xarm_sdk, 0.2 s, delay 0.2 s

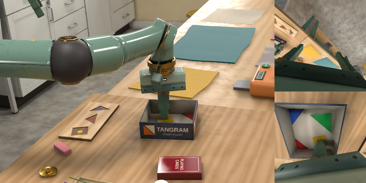R 628 -190 19, -1 0 -100, -98 18 1, 0. L 355 171 255, 34 0 -94, 0 100 0, 110. Camera 359 -1218 558, 18 90 -40, 97 -23 -8
right.set_servo_cartesian([627.9, -189.7, 18.9, 179.7, 0.1, -100.5])
right.set_gripper_position(0)
left.set_servo_cartesian([355.1, 170.6, 254.8, 179.8, 19.8, -179.9])
left.set_gripper_position(850)

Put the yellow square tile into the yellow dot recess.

right.set_servo_cartesian([633.3, -193.5, 11.4, 179.7, 0.0, -100.6])
left.set_servo_cartesian([356.9, 170.0, 254.5, 179.8, 19.7, -179.9])
